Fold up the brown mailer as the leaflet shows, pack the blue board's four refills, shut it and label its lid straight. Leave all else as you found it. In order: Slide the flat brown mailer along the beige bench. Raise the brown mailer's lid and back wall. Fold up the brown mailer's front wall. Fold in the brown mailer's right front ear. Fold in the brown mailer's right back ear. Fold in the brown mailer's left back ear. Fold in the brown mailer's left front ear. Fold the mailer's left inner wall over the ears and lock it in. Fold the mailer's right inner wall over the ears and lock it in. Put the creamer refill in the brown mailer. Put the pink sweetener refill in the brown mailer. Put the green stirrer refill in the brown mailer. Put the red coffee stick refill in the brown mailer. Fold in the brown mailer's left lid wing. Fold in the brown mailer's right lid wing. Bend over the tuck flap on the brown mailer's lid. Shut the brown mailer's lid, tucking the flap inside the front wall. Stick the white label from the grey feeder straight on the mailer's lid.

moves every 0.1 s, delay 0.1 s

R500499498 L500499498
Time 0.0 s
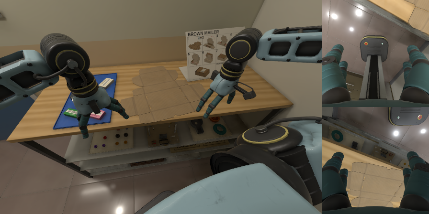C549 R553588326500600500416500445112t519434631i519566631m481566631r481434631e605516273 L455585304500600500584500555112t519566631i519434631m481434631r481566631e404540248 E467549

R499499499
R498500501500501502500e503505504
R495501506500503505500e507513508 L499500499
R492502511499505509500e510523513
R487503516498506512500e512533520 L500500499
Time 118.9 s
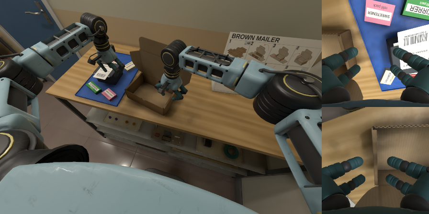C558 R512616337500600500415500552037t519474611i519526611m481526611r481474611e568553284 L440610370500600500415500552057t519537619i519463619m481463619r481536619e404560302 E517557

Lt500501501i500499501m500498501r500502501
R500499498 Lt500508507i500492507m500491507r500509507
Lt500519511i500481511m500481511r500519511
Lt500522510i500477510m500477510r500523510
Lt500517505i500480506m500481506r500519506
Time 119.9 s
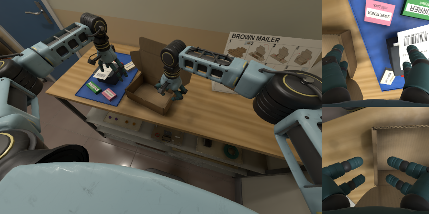C558 R512616336501600500415501552037t519474611i519526611m481526611r481474611e568553285 L440610370500600500415500552112t519566631i519434631m481434631r481566631e404560302 E517557

Rt500490512i500511512m500510512r500489512
Rt500477518i500525519m500525519r500475519
Rt500469516i500533517m500533517r500467517
Rt500475508i500528509m500528509r500472509
Rr500484503
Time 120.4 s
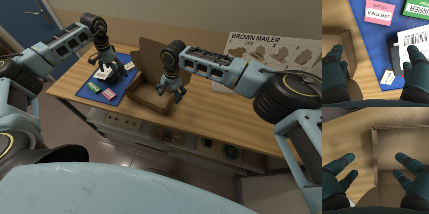C558 R512616336501600500415501552082t518450629i519548629m481548629r481451629e568553285 L440610370500600500415500552112t519566631i519434631m481434631r481566631e404560302 E517557

Rt500493500i500508500m500508500r500492500
hold
hold
R507500489501500502500
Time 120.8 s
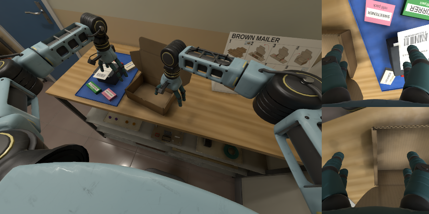C558 R512616336501600500415501552112t518434631i519566631m481566631r481434631e568553285 L440610370500600500415500552112t519566631i519434631m481434631r481566631e404560302 E517557

R514500478502500503500
R524500463503499504500
R531500452503499505500
R535501445503499506500
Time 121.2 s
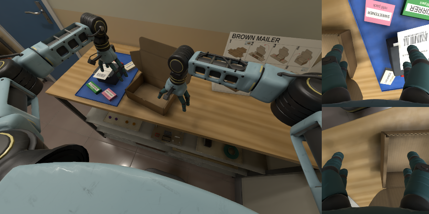C558 R517616328497600503414496552112t518434631i519566631m481566631r481434631e578553282 L440610370500600500415500552112t519566631i519434631m481434631r481566631e404560302 E517557

R534501444502499507500e559498469
R529501452502499506500e549499469
R522500463501499504500
R513500477
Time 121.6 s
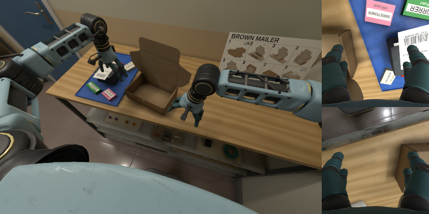C558 R528617311489599508414487550112t518434631i519566631m481566631r481434631e600553272 L440610370500600500415500552112t519566631i519434631m481434631r481566631e403560302 E517557

hold
hold
hold
hold
